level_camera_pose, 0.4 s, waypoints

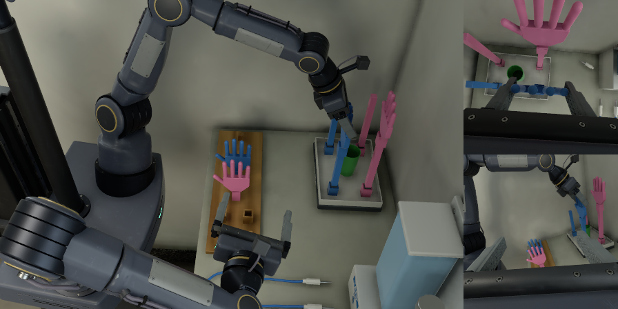R 42 745 559, 18 7 98, 96 21 -19, 110. L 280 813 874, 50 86 -3, -6 0 -100, 73. Base. Camera 1112, 0 73 68, 100 1 0
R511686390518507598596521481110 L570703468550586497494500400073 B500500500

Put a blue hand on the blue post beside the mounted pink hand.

R510686390518507598596521481110 L570704469550586497494500400067
